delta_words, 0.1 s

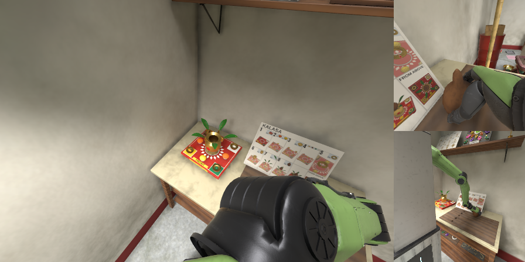R 578 809 295, 22 81 54, 92 0 -38, 78, tips 15 3 125, 21 95 126, 3 96 125, -13 91 121. Base. Head -50 45. Camera 1650, 0 71 71, 100 0 0

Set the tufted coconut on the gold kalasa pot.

R left 19 up 11 near 19 cw 1 close 15t501535496i499481501m502487500r501496500 B500500500
